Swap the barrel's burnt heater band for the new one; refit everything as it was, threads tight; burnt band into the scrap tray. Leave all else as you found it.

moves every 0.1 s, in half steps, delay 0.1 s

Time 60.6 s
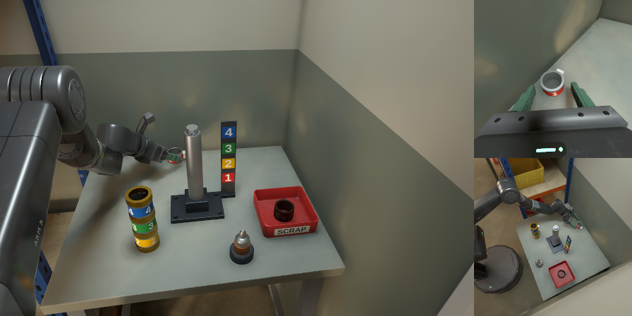C534 R449645463549562562579500438072e429552357

R513506515
hold
R500498498
R500498498500500500460
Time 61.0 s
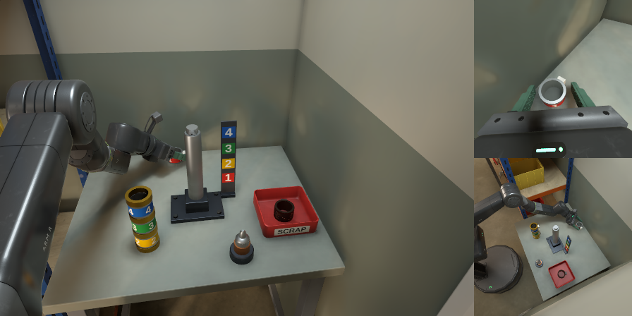C534 R453647467548562562579500439072e430557358

R500498498500500500460
R500498498500500500460
hold
R500498498502500500460
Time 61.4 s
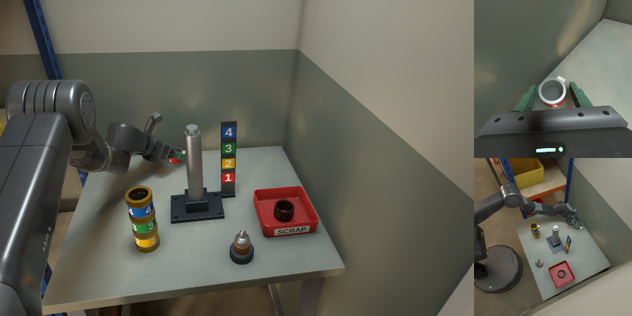C534 R453647468548562562579500439056e430557358

R500498498502500500490
R500500498500500500490
R500500498500500500490
hold
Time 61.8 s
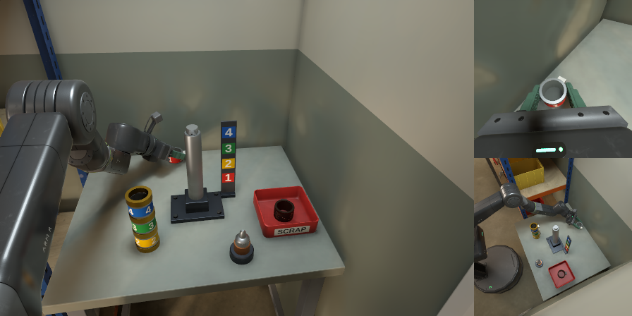C534 R453647468548562562579500439051e430557358

hold
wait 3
R500468498
R502434496500504500500
R507406484496516502500
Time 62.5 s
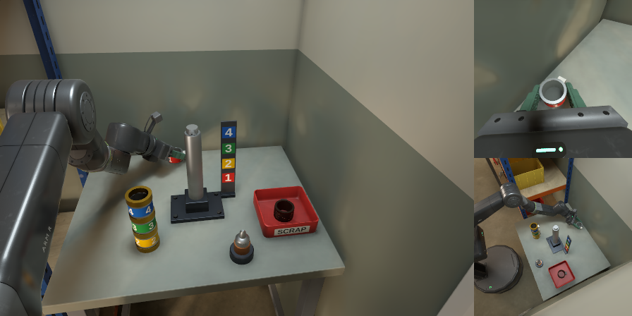C534 R453645467548562562579500439051e430555358

R512400469492532506500
R519404449491556513500
R524414428489578517500
R521422415487590521500
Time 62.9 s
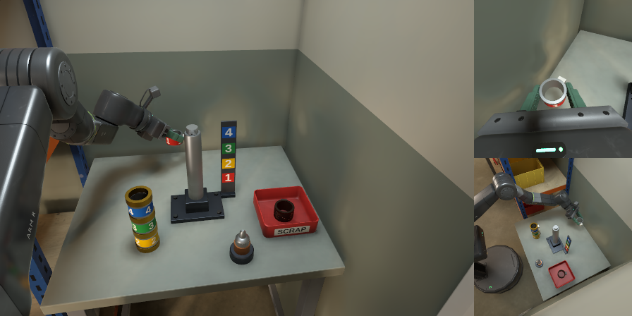C534 R455625462558567547563501422051e427543354

R519424411490594525500
R517424411496596528500
R517424413500598528500
R515424415504596526500
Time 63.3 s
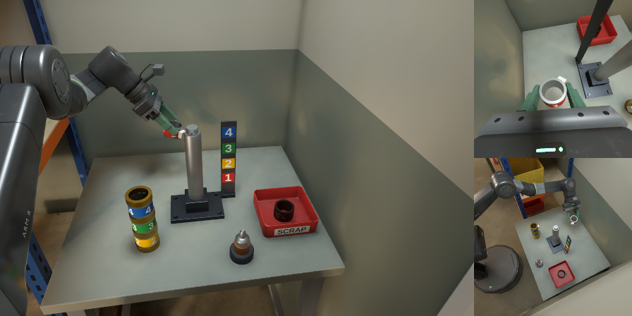C534 R459609444561579502501502400051e427543354

R513426417508596526500
R511422419513596523500
R511422423517596521500
R512424427517598515500
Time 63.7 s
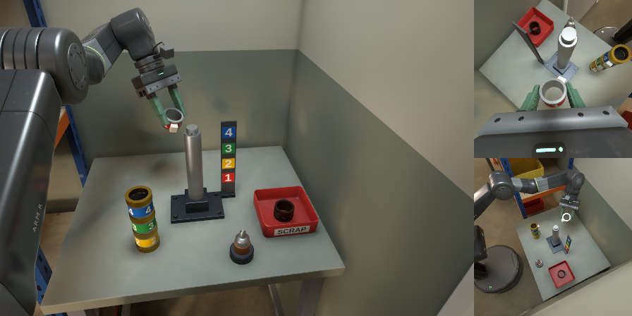C534 R462594427534590473436501423051e435534351

R512430433517600511500
R513442443510602505500
R513452451504602502500
R512466461494602502500
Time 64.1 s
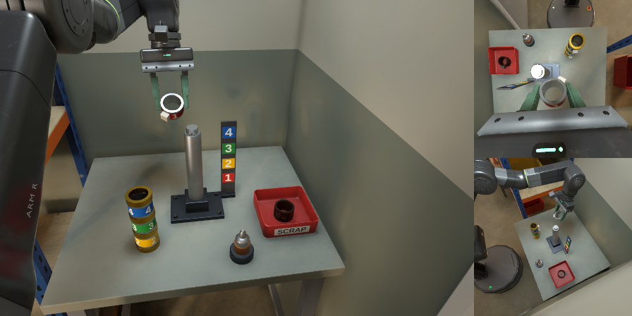C534 R464580414505595470401500486051e445514340

R510474469488600505500
R511486479483598509500
R509494485481596515500
R507498492483594519500
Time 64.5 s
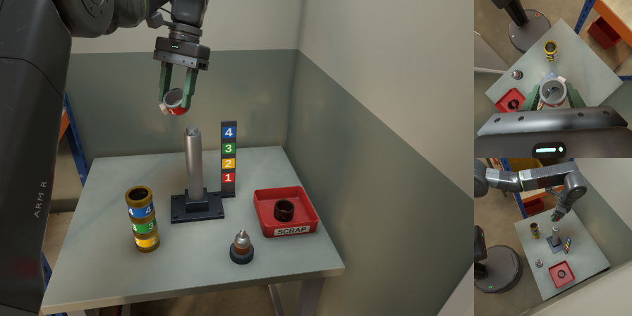C534 R466574407478592469417500556051e454510336

R506498496485594523500
R506498500490594527500
R508498503494594528500
R510498505498592528500
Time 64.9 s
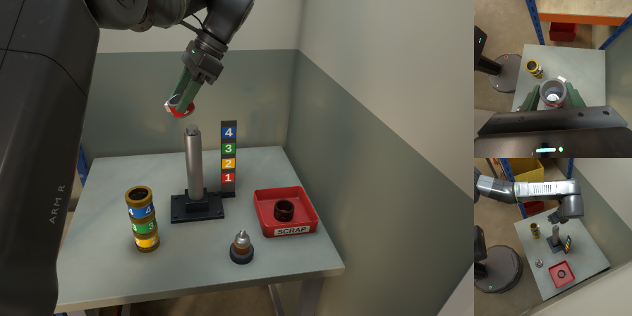C534 R468575407446583486473499596051e464505330

R512498507504592528500
R517502509508594528500
R518508507511590523500
R516528505511566515500
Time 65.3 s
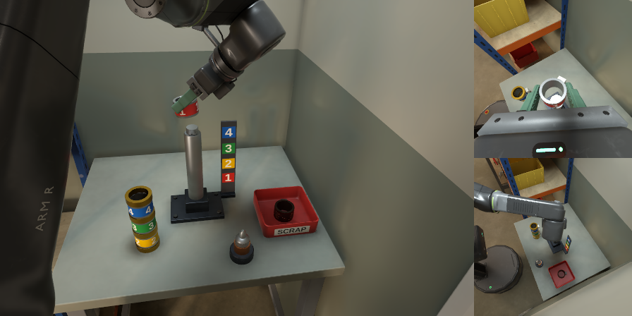C534 R471575409434569530541500591051e469493316

R510542501506540508500
R504532502502520504500
R500510498502506500500
hold
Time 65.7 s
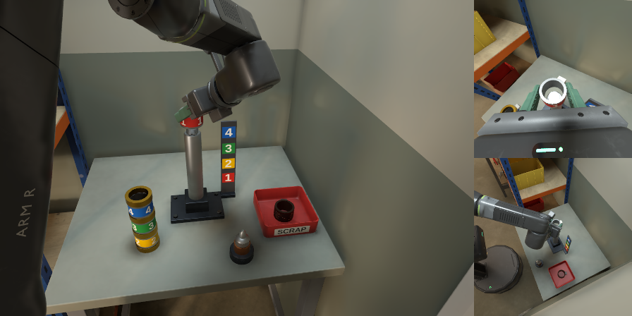C534 R474582410443561555570501571051e469490311

hold
hold
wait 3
R496498496
hold
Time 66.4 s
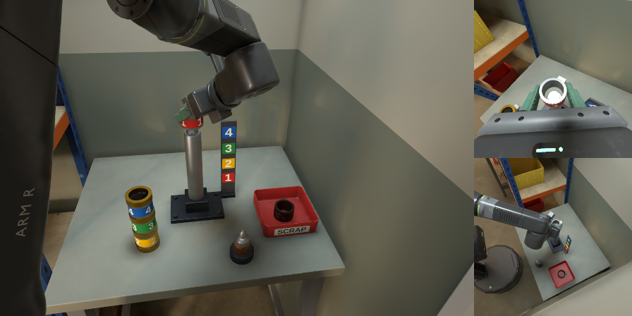C534 R474582410444562555570500571051e469490311

hold
R498498498
hold
R498504498
R498516498
R498526498
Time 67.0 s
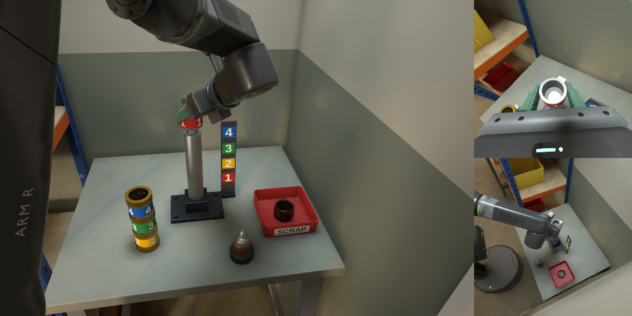C534 R473582410444562555570500572051e469490311

R500528498
R500522496
hold
hold
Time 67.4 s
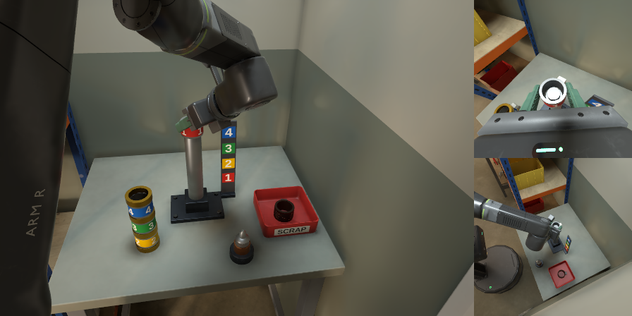C534 R474588410444562555570500571051e470492313

hold
R498528498
R498560498
R498584498
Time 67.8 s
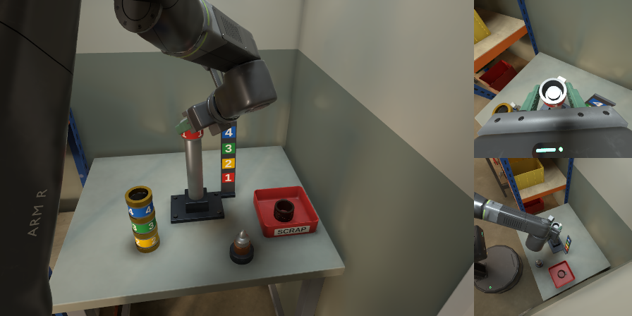C534 R473590410444562555570499571051e471493315

R498586498
R498588498
R498590496
R498590496
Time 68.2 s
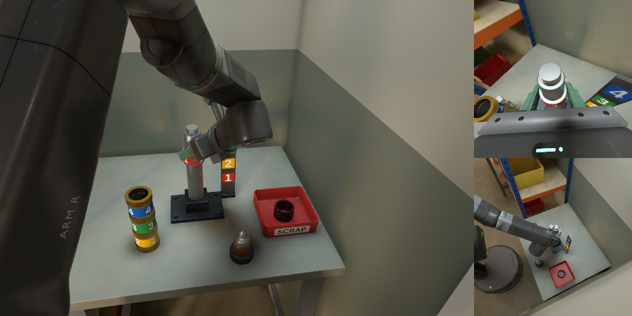C534 R473609410444562555570500572051e475501323

R498588498
R498576498
R498564498
R498544498
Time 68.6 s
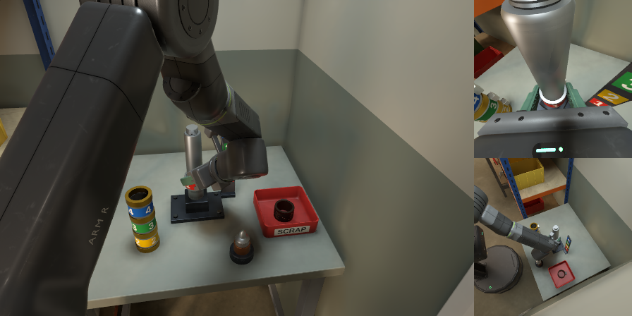C534 R473628410443562555570500572051e480513332

R498528498500500500521
hold
R498502498
hold
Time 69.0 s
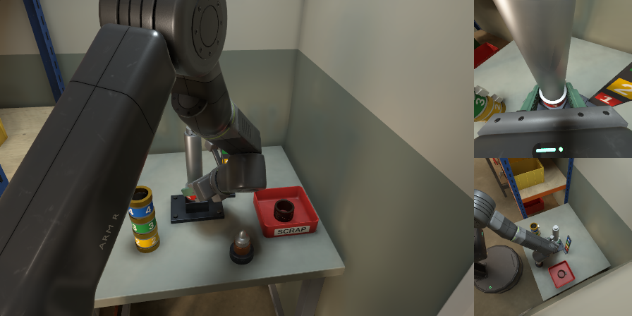C534 R473635410444561555570500572051e481518335

hold
hold
hold
hold
hold
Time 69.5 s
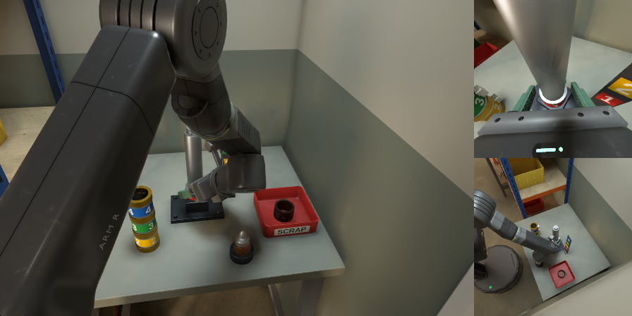C534 R473635410443562555570500572072e481518335

R517488479
R535478456500502500500
R540476431496504496500
R527484414491506491500
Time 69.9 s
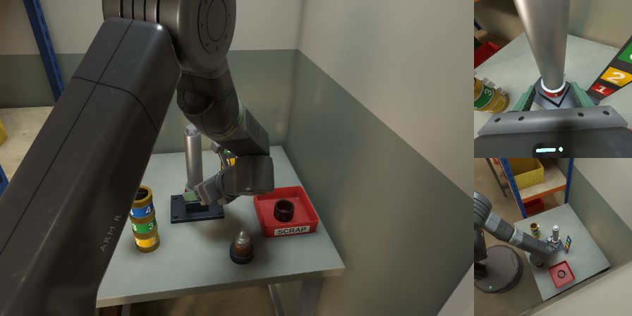C534 R478633404444562555571500571072e484515332

R502496404485508485500
R480508401481510483500
R468514402481512483500
R462516404483514485500
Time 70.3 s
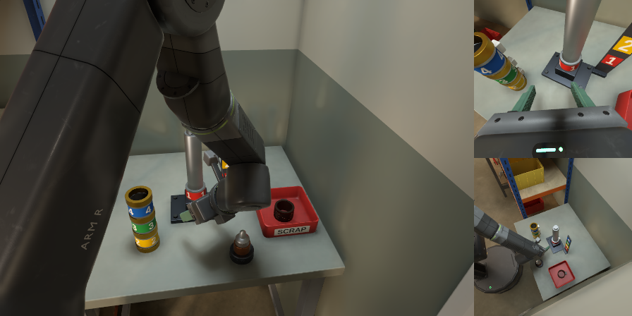C534 R478633384455573551575500566072e482504323

R455520413490518493500
R443526425500520502500
R437530450515522511500
R434530474527522516500
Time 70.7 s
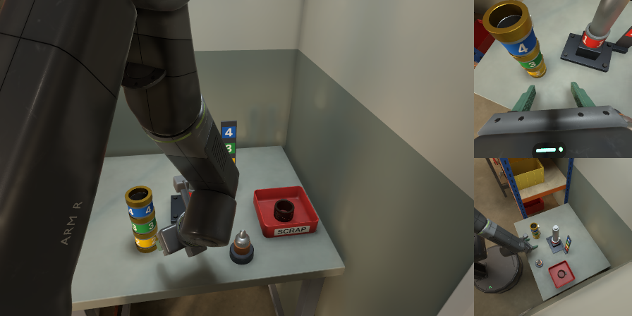C534 R467638366464576554584500555072e478499319

R439528490535522520500
R444526501539522520500
R460520506537518516500
R480510505523510509500
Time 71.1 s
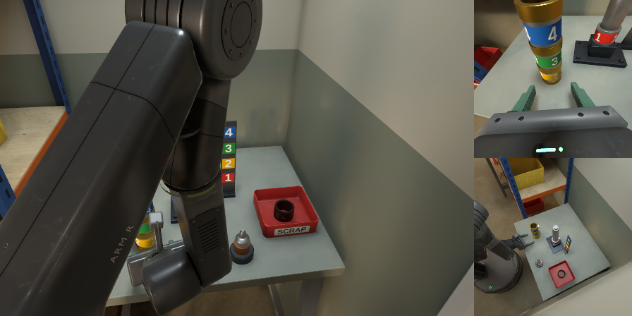C534 R455644365466556576591500541072e490516329

hold
hold
hold
hold
hold
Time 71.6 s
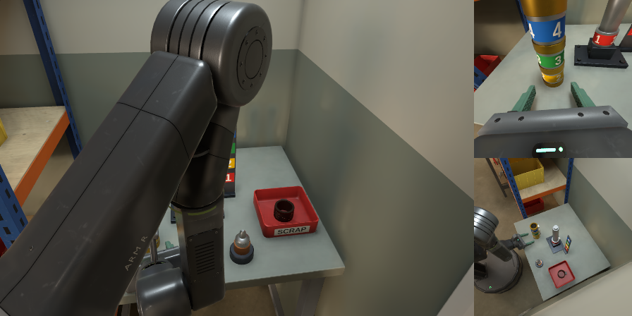C534 R454644365467550580592500538072e494524333

R491504515
R484512531
R481516541
R481516541
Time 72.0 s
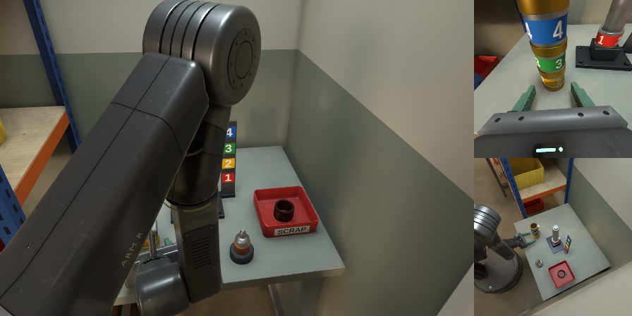C534 R452646370467550580592500538072e491525336

R482514539
R486510531
R491504517
R496500504
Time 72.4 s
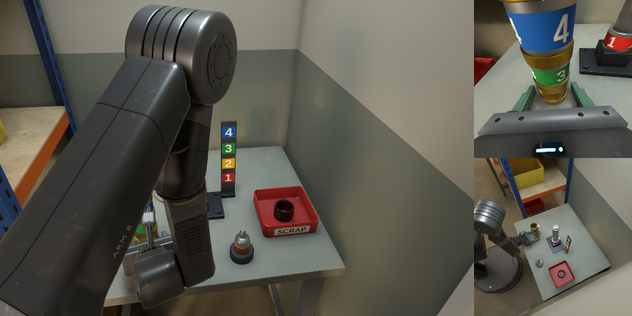C534 R449649378467550580592500538072e485528340

hold
R500500498500500500460
R498500498500500500460
R498498498500500500460
hold
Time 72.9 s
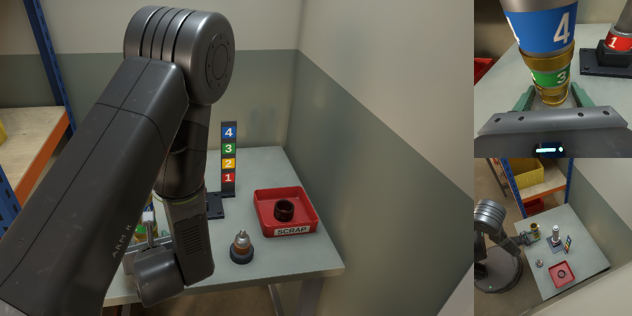C534 R448649378467550580592500538068e484528341

R500498498500500500460
R500498498500500500490
R500498498500500500490
R500498498500500500490
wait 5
R500472498
R500446498
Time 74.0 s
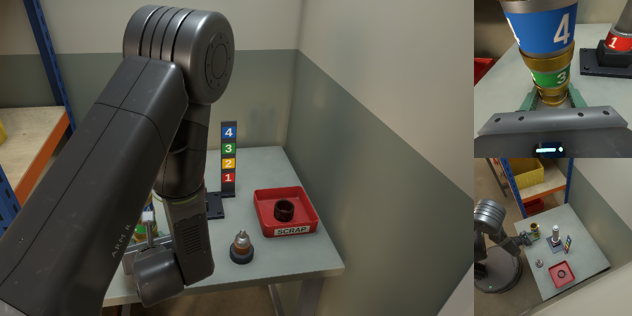C534 R448649378467550580592500538054e484528340

R498418498
R498406496
R500400498
R500402498
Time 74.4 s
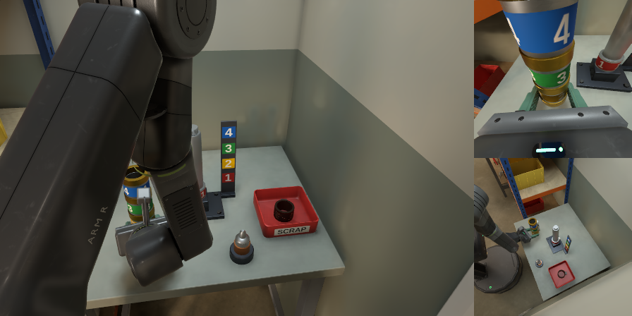C534 R448633378467551580592501538054e479512332

R498406498
R498406498
R498406498
R500404498
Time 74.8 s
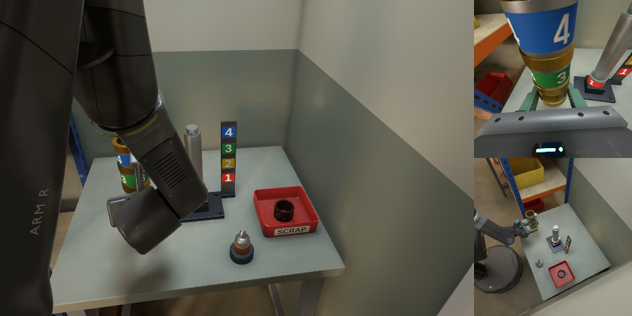C534 R448613378467550580592501538054e470493315

R500404498
R498406498
R498406498
R500408500
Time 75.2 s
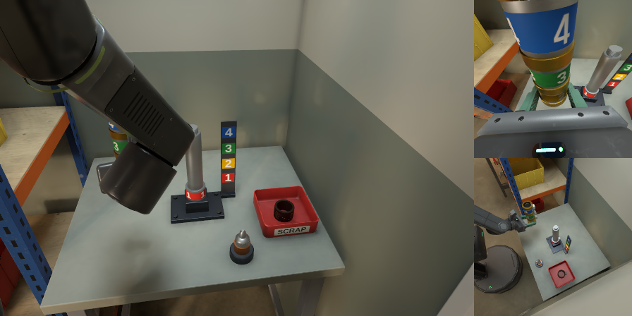C534 R448594378467551580592501538054e460479295

R500422498
R500440498
R500464498502500500500
hold
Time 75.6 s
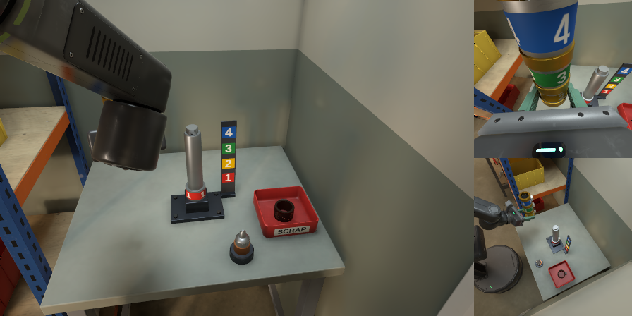C534 R448580378467550580592500538054e453473279

hold
hold
hold
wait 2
R515494519
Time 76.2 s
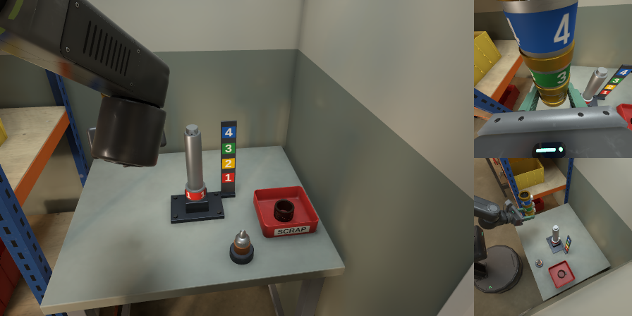C534 R448579378467550580592500538054e452473278

R535492542
R552492563
R563490574
R569490582
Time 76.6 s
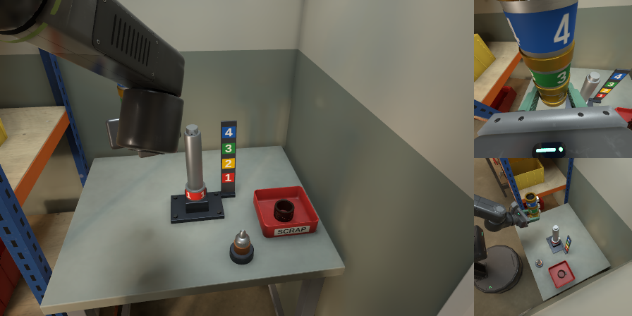C534 R455579386467550580592500539054e455475284

R569490582
R561496572
R552502559
R532520538
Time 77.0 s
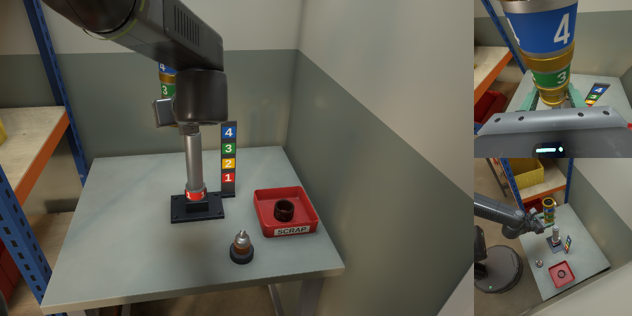C534 R469579404466551579592501539054e462480297

R515534519
R504536504
R500528498
R498526496
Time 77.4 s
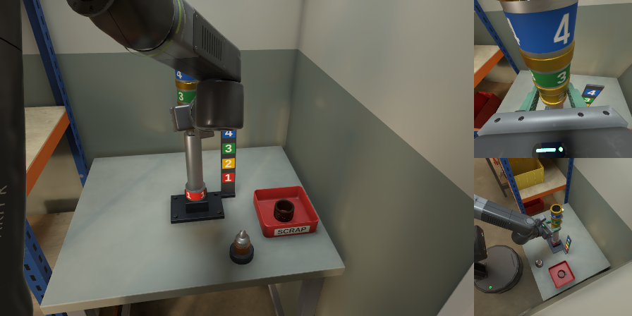C534 R474586410467550580592500538054e466486305

R498524496
R498512496
R498502496
hold
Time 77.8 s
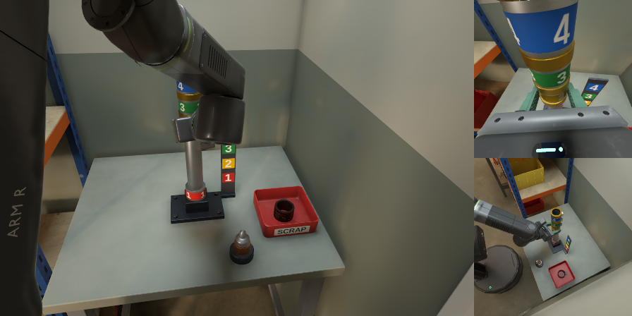C534 R474591410467550580592500538054e468488308

R498494496
R498498496
R498518496
R498540496
R498560498
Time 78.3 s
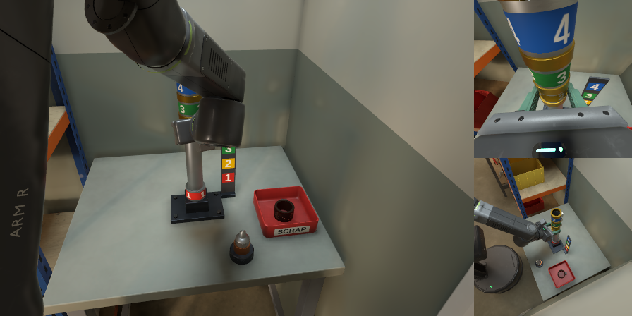C534 R474593410467550580592500538054e469489310

R498568496
R498574496
R498574496
R498572498
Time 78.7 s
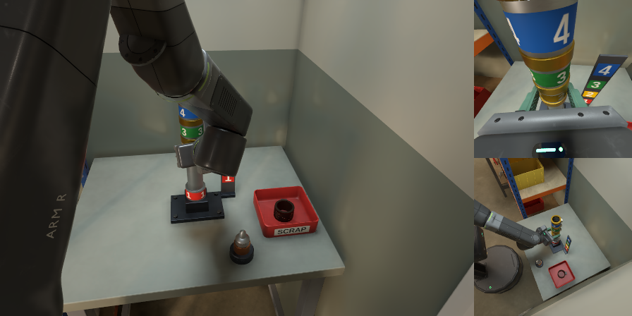C534 R474608410467550580592500538054e474497318

R498568498
R498556496
R498542498502500500500
R498528498
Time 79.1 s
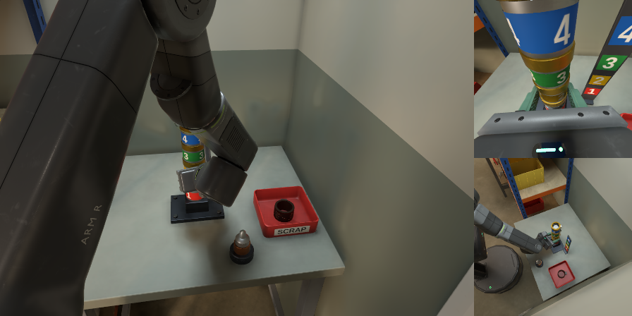C534 R474624410467550580592500538054e480507327

R498522498500500500518
R498510498
hold
hold
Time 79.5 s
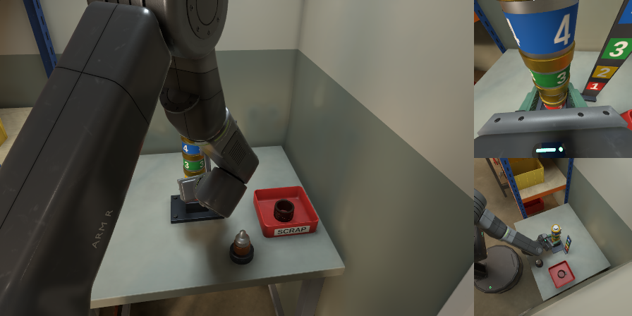C534 R474629410467550580592500538054e482511330

hold
hold
hold
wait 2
R508488471
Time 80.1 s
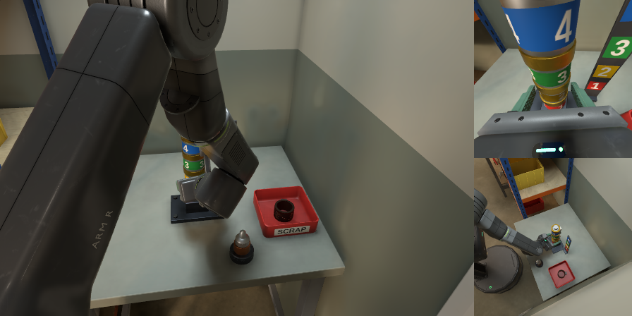C534 R474629410467550580592500538072e482512330

R521478445500496500500
R533472424494480496500
R541474415488460493500
R545478417481440487500
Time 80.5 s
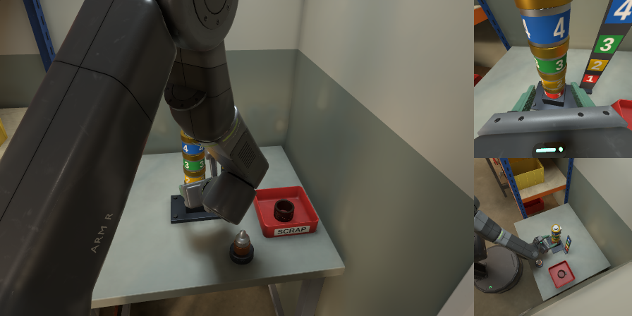C534 R478626400463552577590500544072e485507324

R547486423477424479500
R550492429476418473500
R550494431478416469500
R544498439484414465500
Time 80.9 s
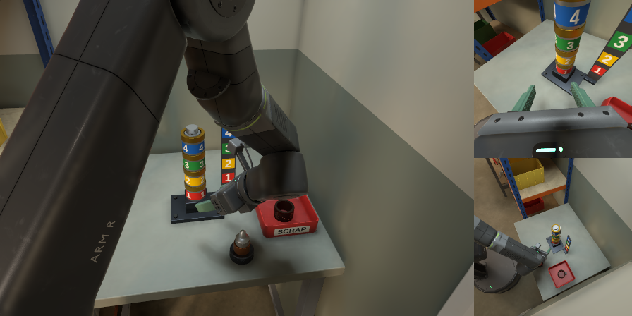C534 R489623384440567543557499582072e488505320

R541500447490414463500
R535504458496416460500
R532508466501418458500
R527510476508418459500
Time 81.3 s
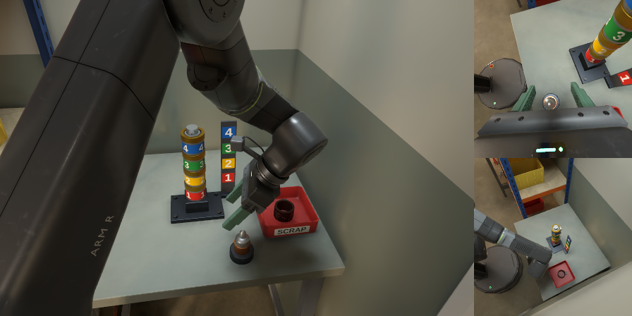C534 R498623372447585500499499600072e485506323

R523512485513418459500
R517514491520418461500
R514514497524420464500
R512514501528424470500
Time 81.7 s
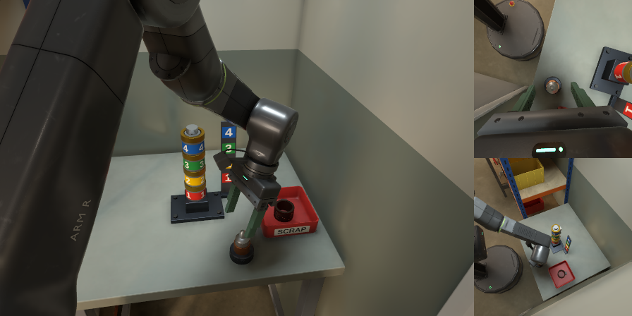C534 R503626369479597487442499582072e476503324

R508512503529432476500
R504506502519456487500
hold
R500500500502498498500
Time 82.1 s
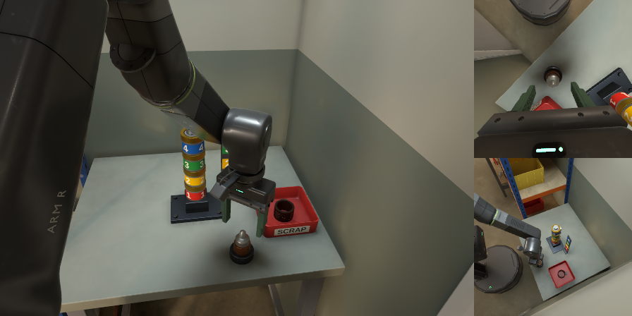C534 R506628369499600500411499546072e471498322

hold
hold
hold
R498518498
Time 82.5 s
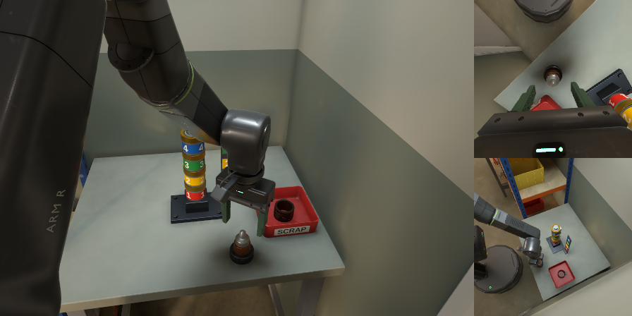C534 R506628370500600500411500545072e471498322

R498540498
R498552498
R500554498
R500554498500500500500
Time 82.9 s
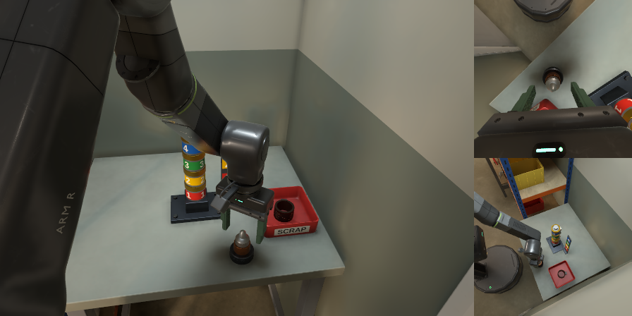C534 R506636370500600500411500545072e472502326

R498554498
R498550498
R498542498
R500524498
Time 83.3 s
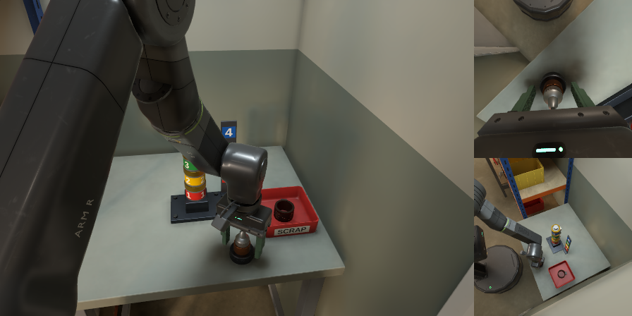C534 R506648369500600500411500545072e474510332

hold
hold
R498496498500500500460
R498498498500500500460
R498498500500500500460
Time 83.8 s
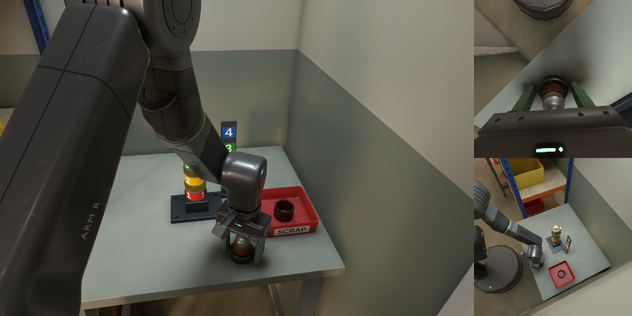C534 R506651369500600500411500545072e475512333

hold
R498498498500500500460
R498498498500500500490
R498498498500500500490
R500498498500500500490
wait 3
R498498498
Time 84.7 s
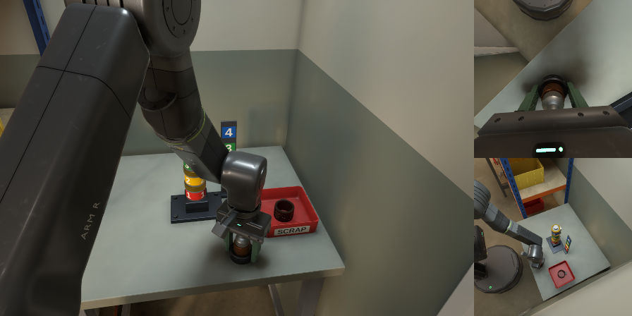C534 R506651370500600500411500545056e475512334

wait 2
R498468498
R498436498500498500500
R496408504502486500500
R491396513502468500500
